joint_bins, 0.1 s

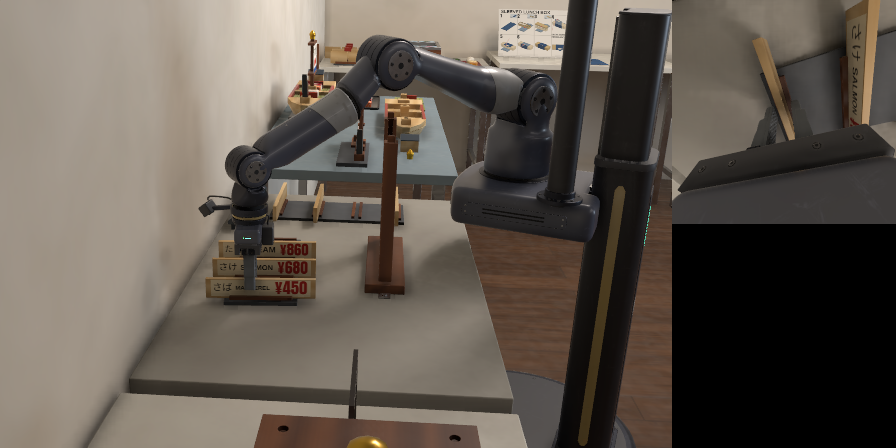R joints -53 80 36 0 64 27, 443 519 44, 0 0 -100, 44 -90 0, 23. Torso joints 517. Base. Camera -253 1674 635, 39 -86 -33, -91 -42 2

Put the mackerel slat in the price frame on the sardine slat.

128 129 128 128 127 128 0 128 128 128 128
